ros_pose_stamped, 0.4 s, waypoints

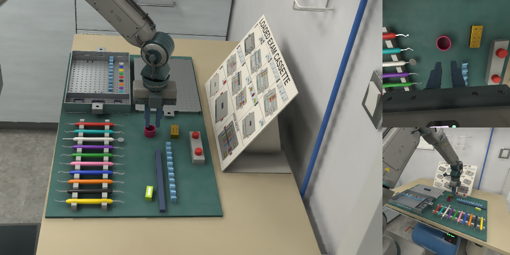R 612 -97 80, 0 0 -100, 100 -2 0, 17. Base. Camera 492 -1229 949, 16 78 -61, 99 -12 10
pose: {position: {x: 0.6123, y: -0.0966, z: 0.0801}, orientation: {x: -0.714, y: -0.701, z: 0.000, w: 0.001}}
gripper: {position: 0.0171}
base: {forward: 0.0000, left: 0.0000, turn_left: 0.000}

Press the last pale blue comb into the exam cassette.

pose: {position: {x: 0.6548, y: -0.2225, z: 0.0606}, orientation: {x: -0.714, y: -0.700, z: 0.000, w: -0.001}}
base: {forward: -0.0001, left: 0.0000, turn_left: 0.000}
